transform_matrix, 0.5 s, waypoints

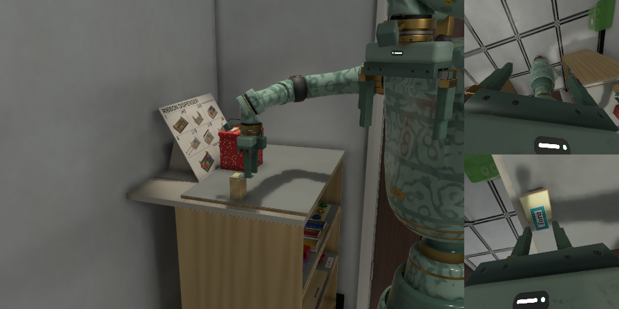R 511 -227 102, 1 -1 -100, -51 -86 0, 42. L 379 379 368, 1 0 -100, 50 -86 0, 110. Base. Camera 700 948 502, -11 -95 -28, -99 12 -3
right matrix: 0.860 -0.510 0.007 0.511 -0.510 -0.860 -0.008 -0.227 0.010 0.003 -1.000 0.102; gripper: 0.042
left matrix: 0.864 0.503 0.005 0.379 0.503 -0.864 0.004 0.379 0.007 -0.001 -1.000 0.368; gripper: 0.110
base: 0.000 0.000 0.000

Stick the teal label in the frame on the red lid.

right matrix: 0.861 -0.509 0.009 0.511 -0.509 -0.861 -0.008 -0.227 0.012 0.002 -1.000 0.094
left matrix: 0.864 0.504 0.007 0.378 0.504 -0.864 0.003 0.379 0.008 0.001 -1.000 0.367
